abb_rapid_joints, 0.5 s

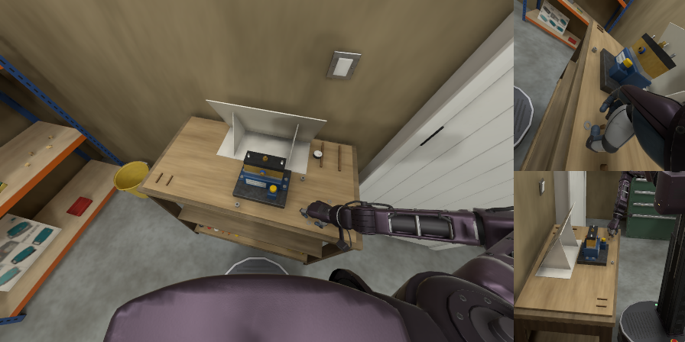R joints 67 73 -123 125 12 -20 46, 302 -193 46, 0 0 -100, 62 78 0, 15, tips 14 20 90, 14 59 91, 5 37 62, -9 34 55, -18 33 50. Torso joints 786. Base. Head 0 57. Camera 120 -3 654, 54 0 -84, 0 -100 0
MoveAbsJ [66.9,73.5,-123.4,124.9,12.2,-19.8,45.8], vmax, fine, tool0;
g_MoveTo 15.2;
Set_thumb [13.8,20.1,90.1];
Set_index [14.2,58.9,91.1];
Set_middle [5.1,36.8,62.4];
Set_ring [-8.5,33.8,55.5];
Set_little [-17.7,33.0,50.1];
Set_torso [786.0];
Set_base [0.0,0.0,0.0];
Set_head [0.0,57.1];

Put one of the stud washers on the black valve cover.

MoveAbsJ [65.1,72.7,-122.2,123.8,10.8,-19.6,47.0], vmax, fine, tool0;
g_MoveTo 14.7;
Set_thumb [13.8,20.3,90.1];
Set_index [14.2,59.0,91.0];
Set_ring [-8.6,33.8,54.8];
Set_little [-17.4,33.0,50.3];
Set_base [0.0,0.1,0.0];
